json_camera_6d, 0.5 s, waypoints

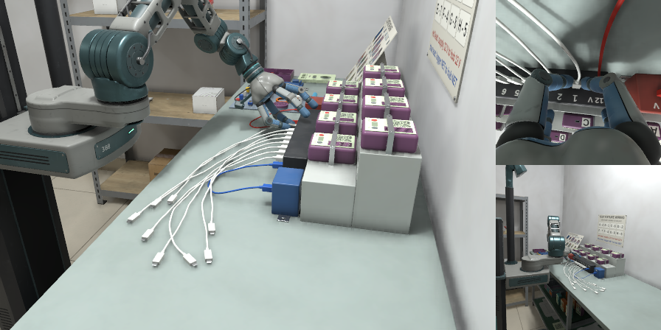R 127 -125 1227, 64 77 4, 72 -62 31, 89, tips 0 -24 156, 17 0 158, 0 84 158, -87 0 158. Base. Camera 1276, -1 -90 -44
{"arm": {"position": [0.127, -0.125, 1.227], "rotation": [-0.265, 0.165, 0.950, 0.724, -0.617, 0.309], "gripper": 0.089, "thumb": [0.000, -0.024, 0.156], "index": [0.017, 0.000, 0.158], "middle": [0.000, 0.084, 0.158], "ring": [-0.087, 0.000, 0.158]}, "base": [0.000, 0.000, 0.000]}

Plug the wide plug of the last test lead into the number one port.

{"arm": {"position": [0.131, -0.123, 1.224], "rotation": [-0.260, 0.167, 0.951, 0.725, -0.617, 0.307], "gripper": 0.074, "thumb": [0.000, -0.016, 0.153], "index": [0.010, 0.000, 0.154], "middle": [0.000, 0.083, 0.158], "ring": [-0.087, 0.000, 0.157]}, "base": [0.000, 0.000, 0.000]}
